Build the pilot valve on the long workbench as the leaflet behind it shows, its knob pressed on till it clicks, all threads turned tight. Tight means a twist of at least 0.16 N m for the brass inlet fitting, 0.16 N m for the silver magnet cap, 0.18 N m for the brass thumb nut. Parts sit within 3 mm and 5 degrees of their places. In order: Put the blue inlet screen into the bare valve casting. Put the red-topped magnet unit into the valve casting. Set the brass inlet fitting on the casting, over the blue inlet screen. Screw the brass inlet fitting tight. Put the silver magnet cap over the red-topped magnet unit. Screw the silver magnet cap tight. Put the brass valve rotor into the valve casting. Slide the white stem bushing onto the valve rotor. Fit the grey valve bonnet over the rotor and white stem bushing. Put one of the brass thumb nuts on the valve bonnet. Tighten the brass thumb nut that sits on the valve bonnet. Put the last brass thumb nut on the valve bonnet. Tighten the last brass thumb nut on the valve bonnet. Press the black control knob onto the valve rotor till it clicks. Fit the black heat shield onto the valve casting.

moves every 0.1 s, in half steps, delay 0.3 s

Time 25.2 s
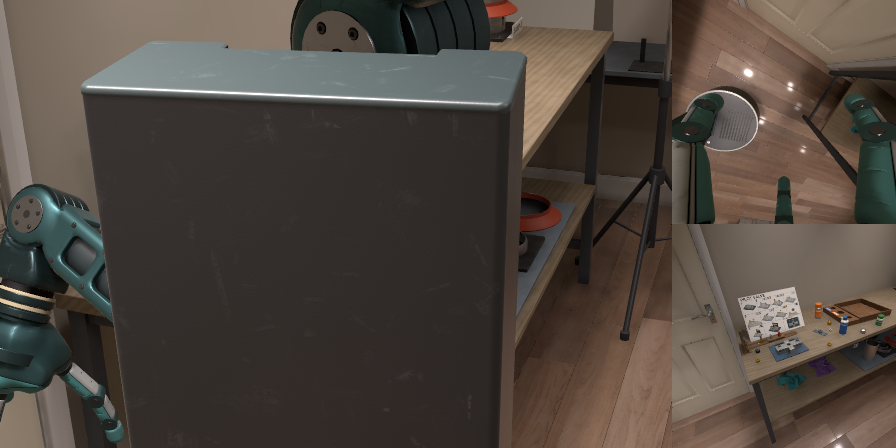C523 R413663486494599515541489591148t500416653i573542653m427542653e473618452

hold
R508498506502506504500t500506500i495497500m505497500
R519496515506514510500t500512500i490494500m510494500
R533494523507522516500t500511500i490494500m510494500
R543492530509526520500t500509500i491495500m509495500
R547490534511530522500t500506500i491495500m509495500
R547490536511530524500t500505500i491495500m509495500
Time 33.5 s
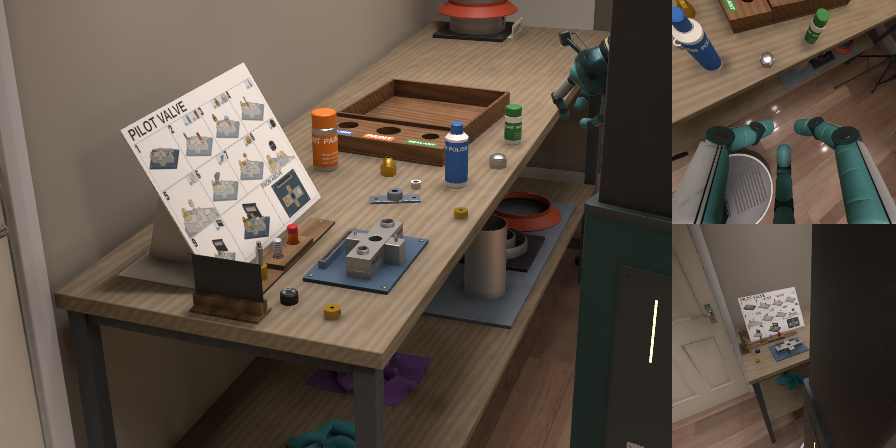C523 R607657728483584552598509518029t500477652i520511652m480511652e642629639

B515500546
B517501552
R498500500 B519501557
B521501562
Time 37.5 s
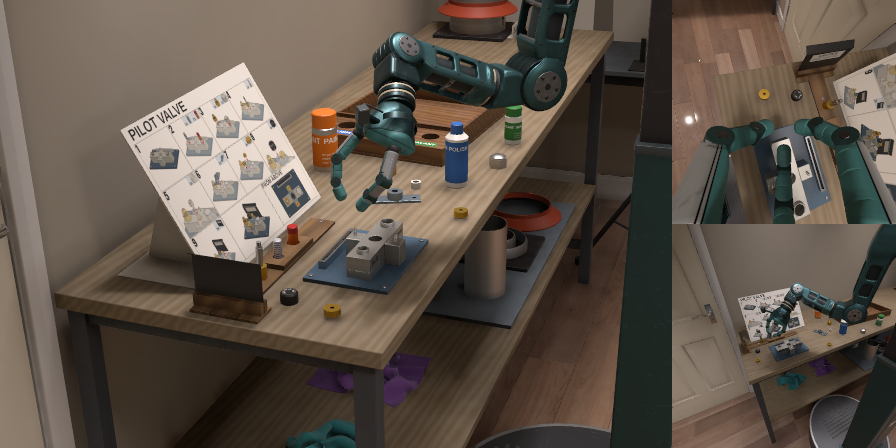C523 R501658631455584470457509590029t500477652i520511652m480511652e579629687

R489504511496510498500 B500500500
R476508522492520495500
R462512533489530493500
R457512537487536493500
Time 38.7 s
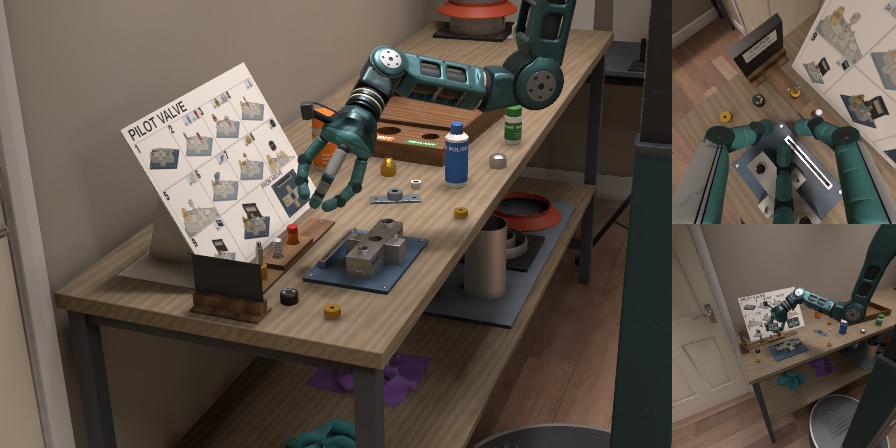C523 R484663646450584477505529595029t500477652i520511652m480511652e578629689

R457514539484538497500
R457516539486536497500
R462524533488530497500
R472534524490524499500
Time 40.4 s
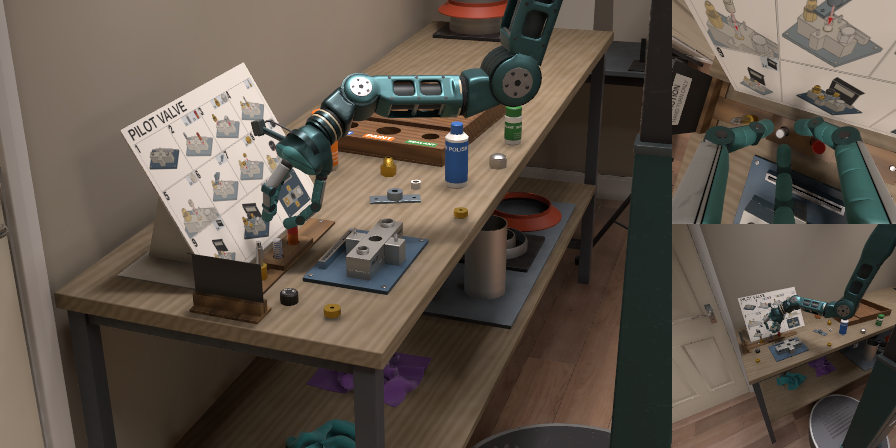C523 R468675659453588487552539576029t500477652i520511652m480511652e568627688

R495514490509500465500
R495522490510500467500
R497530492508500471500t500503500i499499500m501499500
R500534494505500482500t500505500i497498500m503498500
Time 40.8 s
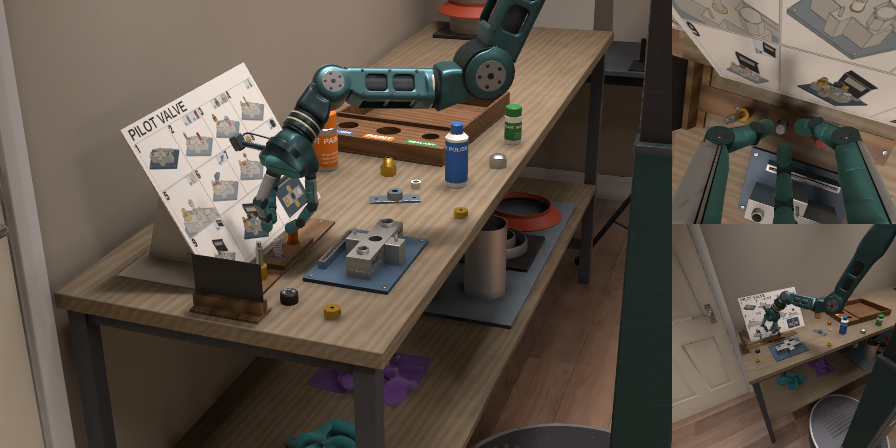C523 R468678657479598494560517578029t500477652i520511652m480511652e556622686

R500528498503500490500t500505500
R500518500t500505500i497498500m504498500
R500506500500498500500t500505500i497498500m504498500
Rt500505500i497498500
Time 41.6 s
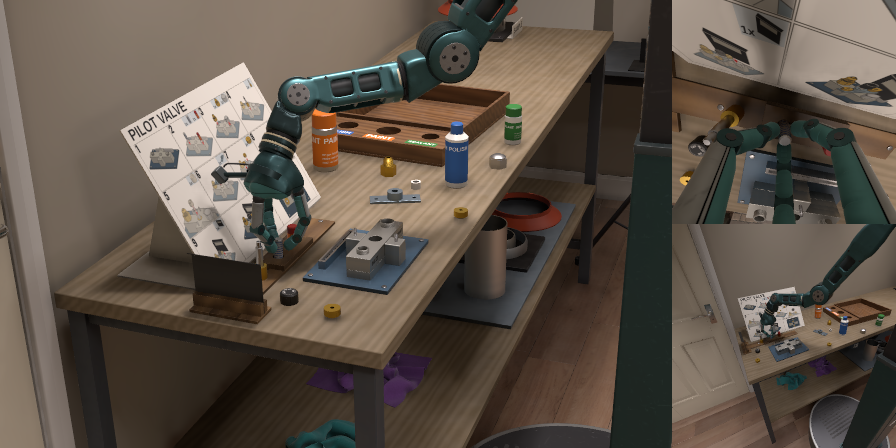C523 R468686656500600500561500579016t500486652i515509652m485508652e542614682

Rt500514491i482489488m518490488
Rt500523484i472484477m528484477
Rt500524484i470483476m530483476
R500496500
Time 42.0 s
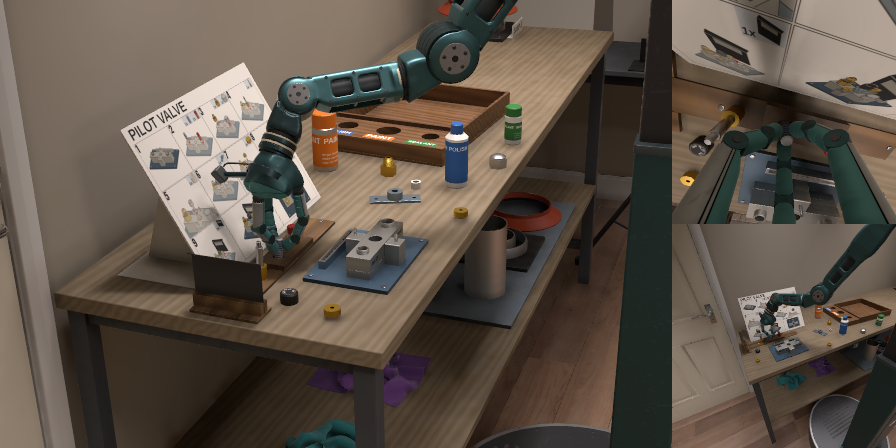C523 R468686656500600500561500579011t500489653i513508653m487508653e542614682

R500484500
R500468500
R508452497500496500500
R520448493500492500500
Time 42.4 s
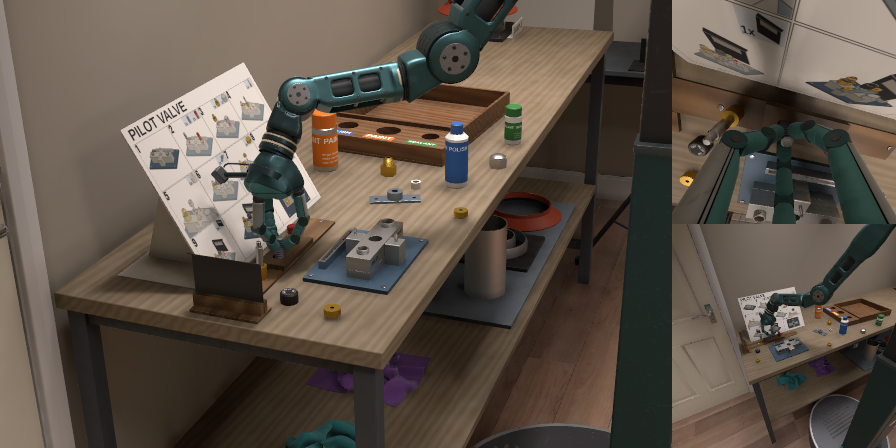C523 R468686656500600500561500579007t500491651i512507651m488507651e542614682

R547456483500480500500
R570468471500470500500
R588476466500462500500
R590478463500460498500
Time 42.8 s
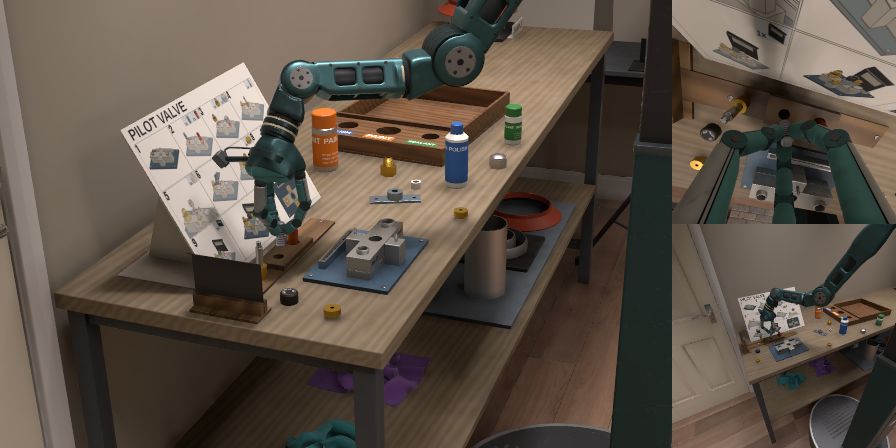C523 R469678655500600500559500581007t500491651i512507651m488507651e545616682

R592480463500460498500
R588482466500462498500
R580490468500464498500
R566500473500470498500
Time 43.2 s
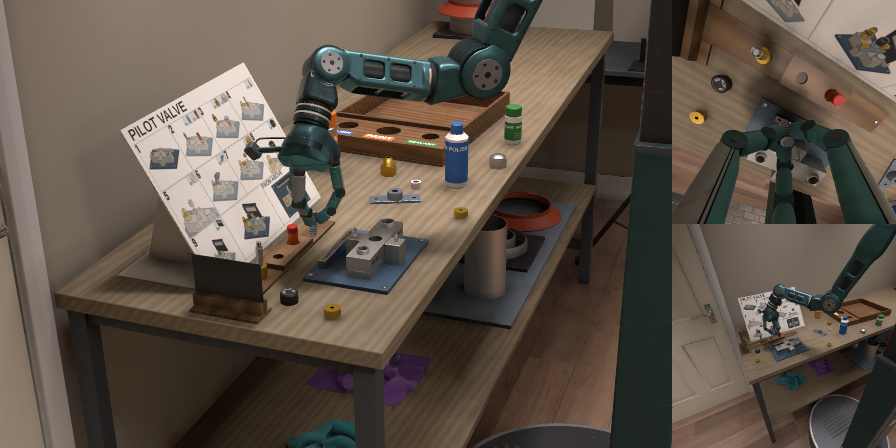C523 R483672650499600500541500591007t500491651i512507651m488507651e556622682

R541512483500482498500
R516520495
R502516500
R498510500500500500500
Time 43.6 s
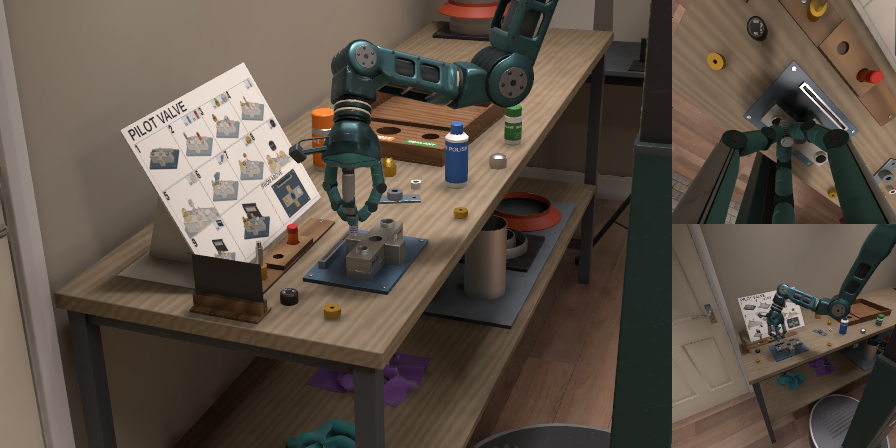C523 R502670642500600500514500599007t500491651i512507651m488507651e565625682

R498504500
hold
hold
R498506494510500499500
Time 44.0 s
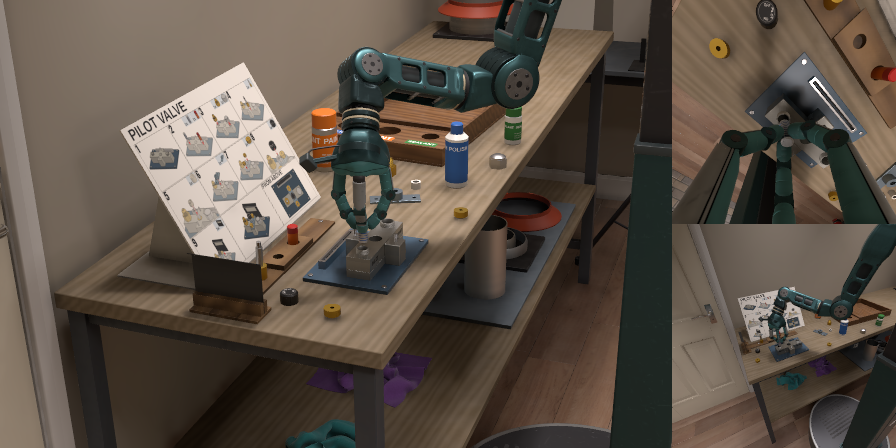C523 R504672642500600500511500599007t500491651i512507651m488507651e566626682

R497512490518500499500
R497514490514500499500
R500514496
R500514498
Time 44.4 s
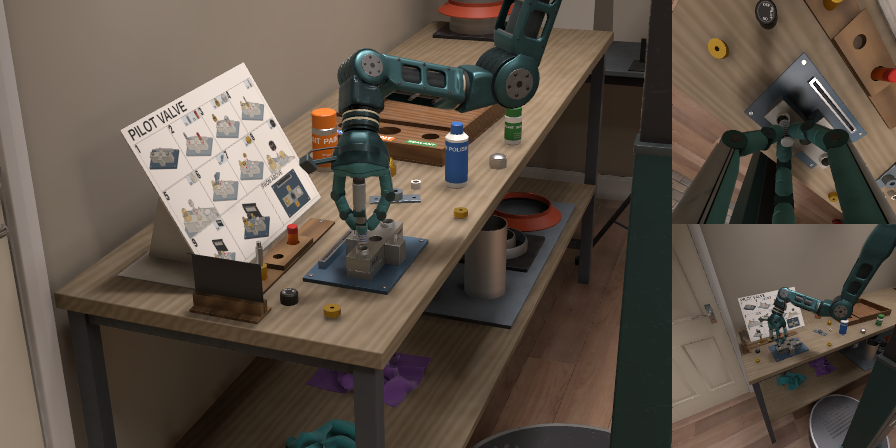C523 R504673642500600501511499599007t500491651i512507651m488507651e566626682

R500516502
R500520502
R500524502
R500528500t500522486i470484476m530484477
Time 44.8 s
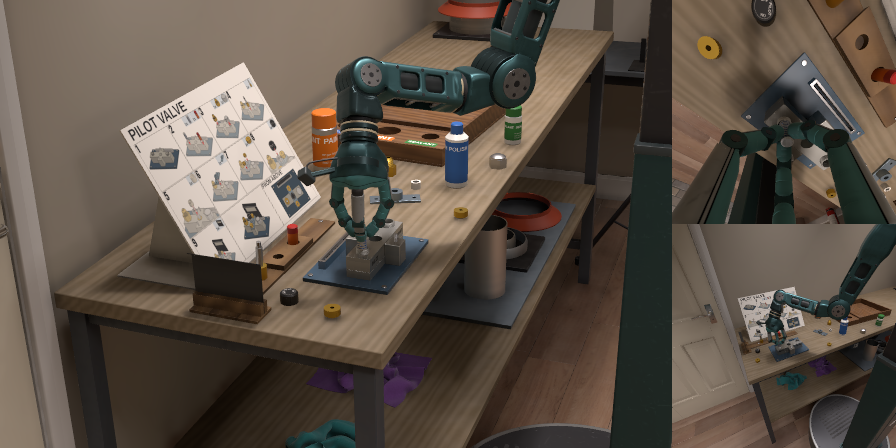C523 R503676640501600509511491599007t500491651i512507651m488507651e565625680

R500528500i470484476m530484477
R500520502i470484476m530484477
R500514502i470484476m530484477
Ri470484477m530485477
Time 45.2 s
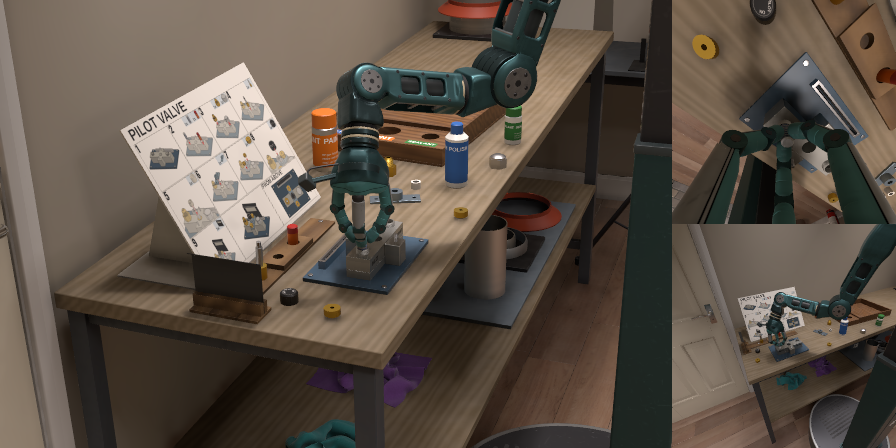C523 R503679640500600508511492599007t500491651i512507651m489507651e565625680

Ri470484476m530485477
Ri470484477m530485477
R500504502i470484476m530485477
R500500502t500517490i476487484m523488484
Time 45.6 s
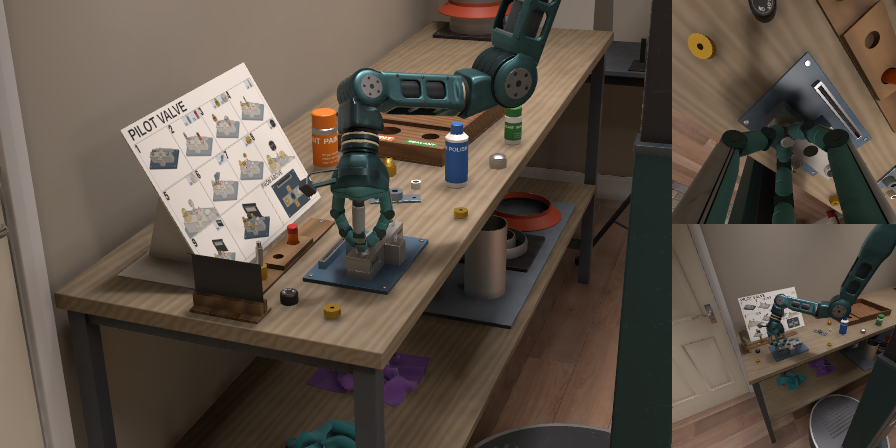C523 R503680640500600508511492599007t500491651i512507651m488507651e565625680

Rt500506497i491495496m509496496
Rt500499500i501500500m499500500
hold
Rt500499499i501501499m499501499
Rt500498499i501501499m499501499
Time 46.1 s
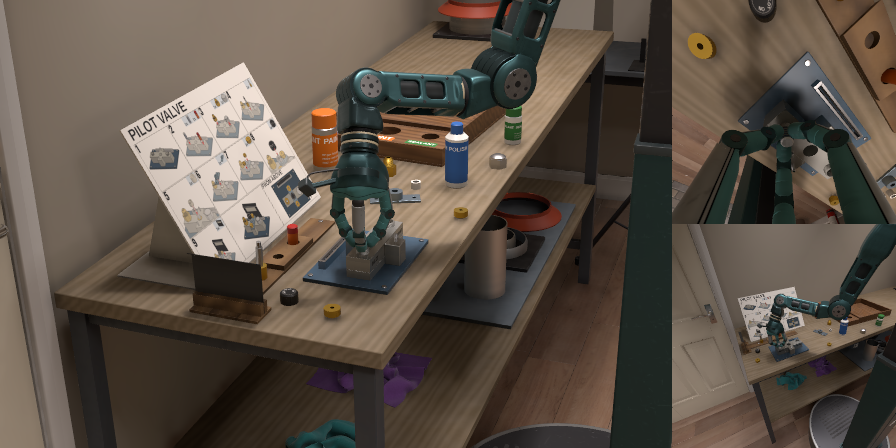C523 R503680640501600509510491599008t500491651i512507652m488507651e565625680

Rt500497500i503502500m497502500
Rt500497500
R500498500t500496500i501501500
R500486502496500500500t500496501i500500501m500500501
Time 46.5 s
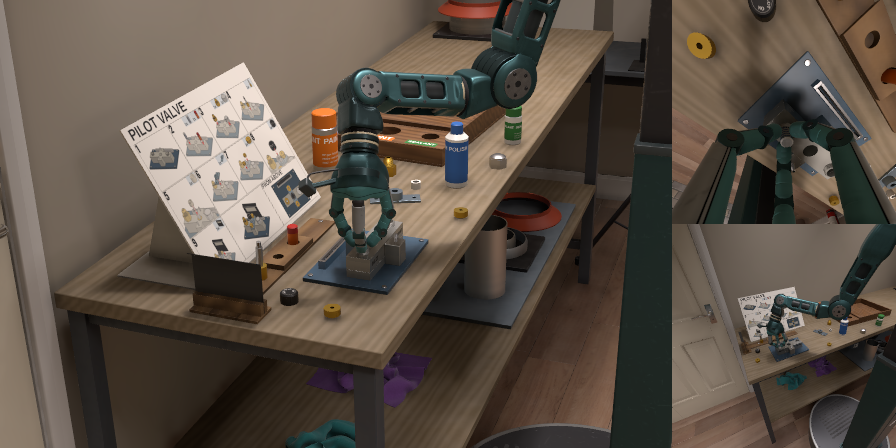C523 R503680640501600508510491599014t500487651i515508651m486508651e565625680

R500474504490500501500m500500501
R500470506488500501500t500498501
R500472506488500501500t500498500
R500480504
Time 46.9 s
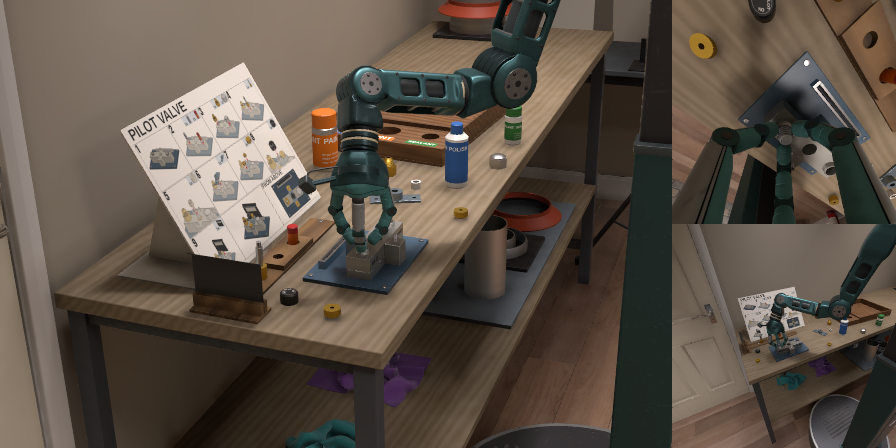C523 R503679641500600507510493599020t500483652i516510652m484509652e565625680

Rt500499500
hold
Rt500502500i498499500m502499500
Rt500504500i496498500m504498500
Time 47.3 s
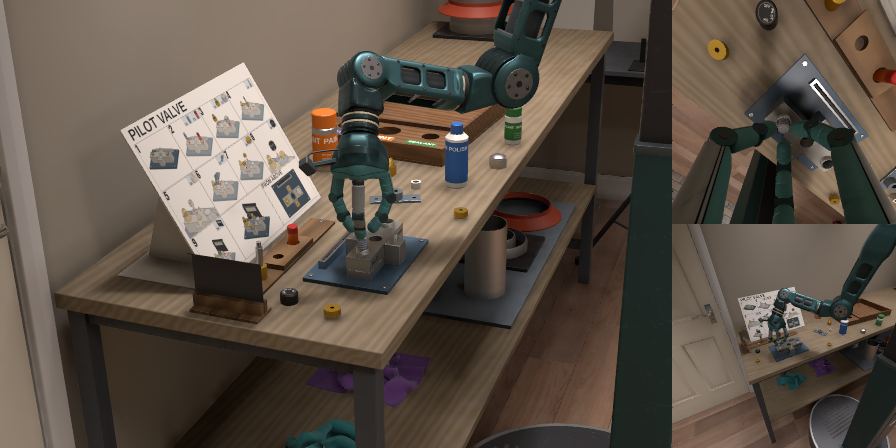C523 R503674641500600500511500599021t500481652i516509652m484509652e566626682

Rt500504500i496497500m504498500
R500500500t500504500i496497500m504497500
Rt500504500i495497500m504497500
Rt500504500i495497500m505497500
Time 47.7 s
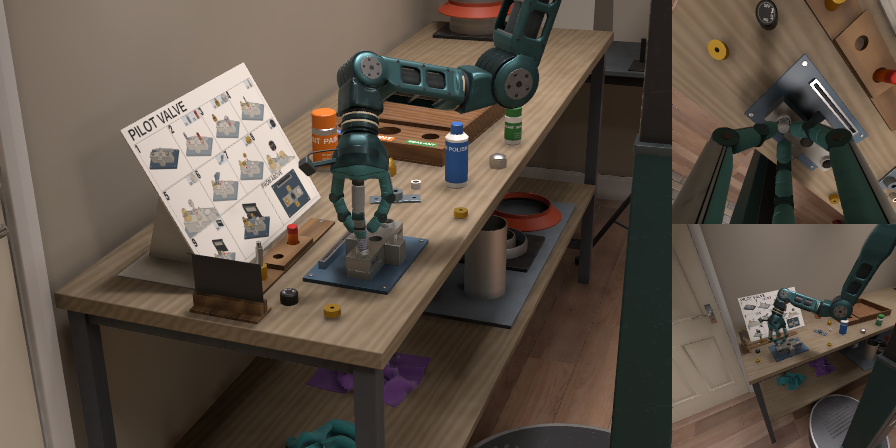C523 R503674641500600500511500599016t500483652i514508653m486508653e566626682

Rt500504500i495497500m505497500
Rt500504501i495497500m505497500
Rt500504501i496497500m505497500
Rt500505500
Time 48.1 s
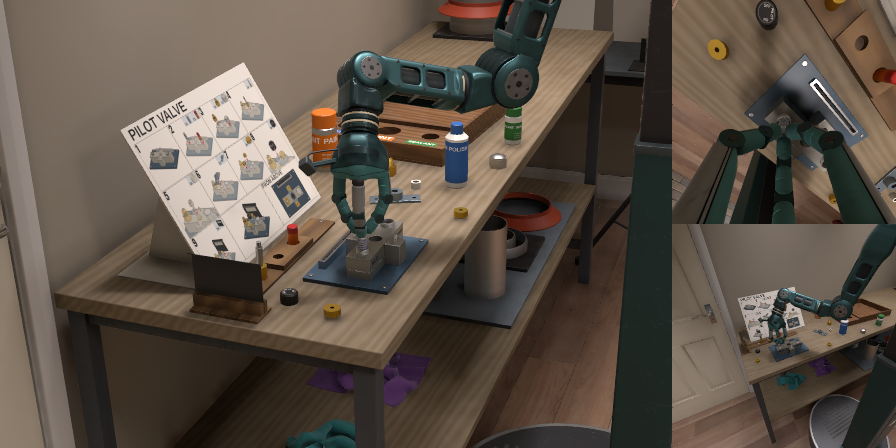C523 R503674641500600500510500599005t500488652i509505653m491505653e566626682

R500502500t500505498i493496497m506496497
R500510500t500506497i492496496m508496496
R500518500i493496496m507496496
R500522500i493496496m507496496
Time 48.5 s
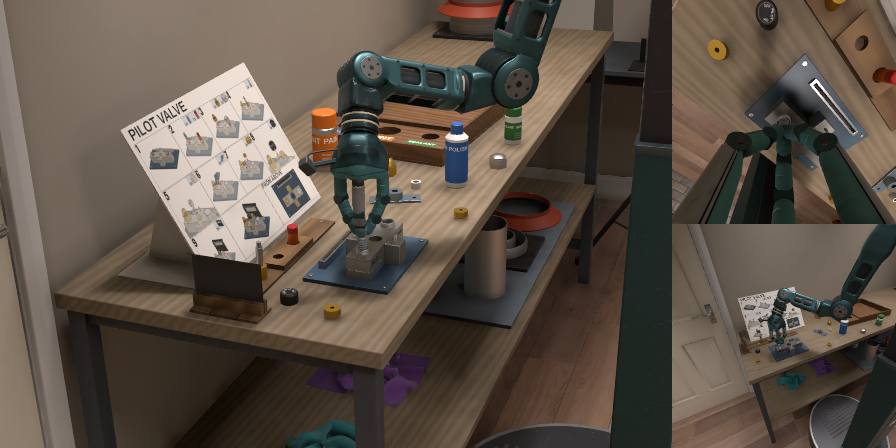C523 R503674641500600500511500599000t500492654i507504654m493504654e566626682

R500528500i492495496m508495496
R500532500t500509496i487492493m513493493
R500532500t500510495i486492492m514492492
R500526500i485491491m515491491
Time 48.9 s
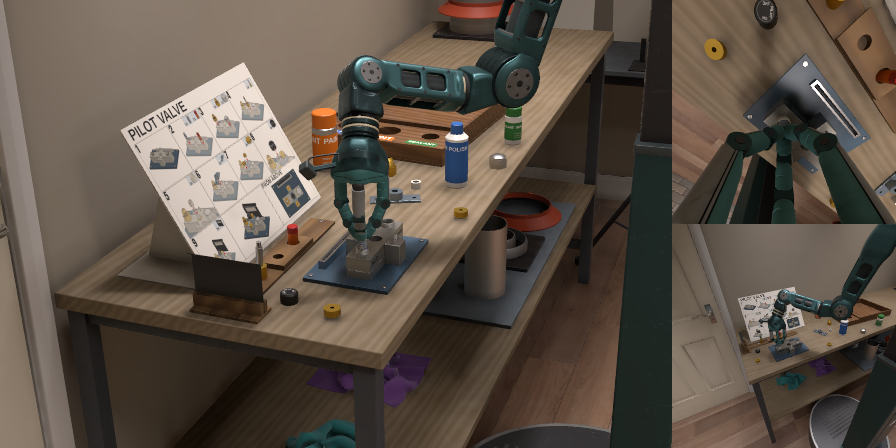C523 R503676641500600500511500599000t500492653i507504654m493504654e566626682

Rt500511494i484491490m516491490
Ri483490489m517490489
Rt500512493i482489488m518489488
R500524498t500513492i481489487m519489487
